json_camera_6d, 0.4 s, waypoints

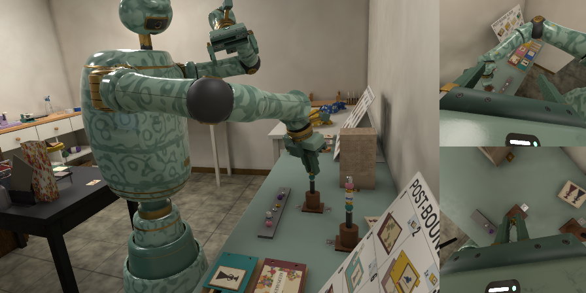R 271 66 869, 39 81 45, 56 18 -81, 14. L 43 -261 843, 17 74 -65, -97 26 4, 110. Base. Camera 1232, -11 -96 -27
{"right": {"position": [0.271, 0.066, 0.869], "rotation": [0.734, -0.565, 0.377, 0.556, 0.181, -0.811], "gripper": 0.014}, "left": {"position": [0.043, -0.261, 0.843], "rotation": [-0.196, -0.618, -0.762, -0.965, 0.259, 0.038], "gripper": 0.110}, "base": [0.000, 0.000, 0.000]}

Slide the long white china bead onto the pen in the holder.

{"right": {"position": [0.268, 0.065, 0.867], "rotation": [0.734, -0.564, 0.377, 0.556, 0.182, -0.811], "gripper": 0.031}, "left": {"position": [0.044, -0.261, 0.843], "rotation": [-0.196, -0.618, -0.761, -0.965, 0.259, 0.038], "gripper": 0.110}, "base": [0.000, 0.000, 0.000]}
